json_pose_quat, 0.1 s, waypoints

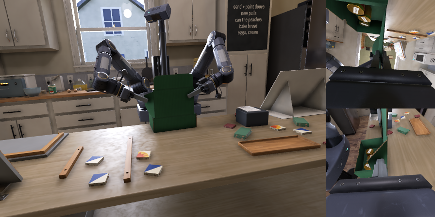R 460 -216 993, -2 88 -47, 100 -1 -5, 0. L 480 9 998, -4 -91 -41, 100 -2 -5, 7. Base. Camera 1319 -301 1142, -96 19 -22, 21 98 -6
{"right": {"position": [0.460, -0.216, 0.993], "rotation": [0.377, -0.619, -0.594, -0.349], "gripper": 0.000}, "left": {"position": [0.480, 0.009, 0.998], "rotation": [0.367, 0.590, 0.596, -0.402], "gripper": 0.007}, "base": [0.000, 0.000, 0.000]}

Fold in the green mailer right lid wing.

{"right": {"position": [0.439, -0.183, 0.991], "rotation": [0.382, -0.616, -0.593, -0.351]}, "left": {"position": [0.477, 0.009, 0.999], "rotation": [0.380, 0.591, 0.595, -0.391], "gripper": 0.000}}
